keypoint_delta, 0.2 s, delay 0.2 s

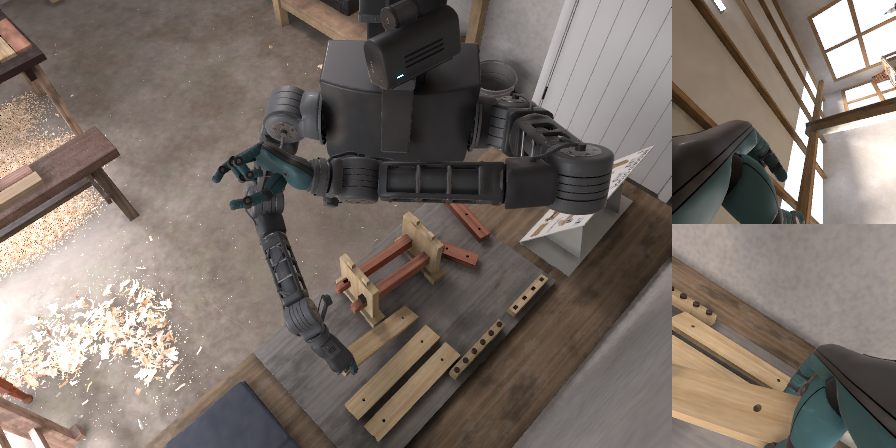R -62 1370 473, 5 100 5, 69 0 -72, 34, tips 14 14 124, 15 81 125, 6 45 62, -10 43 55. L -217 657 522, -80 0 -60, 53 47 -71, 22, tips 16 -21 124, 15 -72 125, 7 -43 74, -10 -40 66. Base. Camera 2323, -5 83 56, 100 6 0

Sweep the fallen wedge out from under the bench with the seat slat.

R490453490506500485485499507t502521497i502479497m500500500r500500500 L500500500
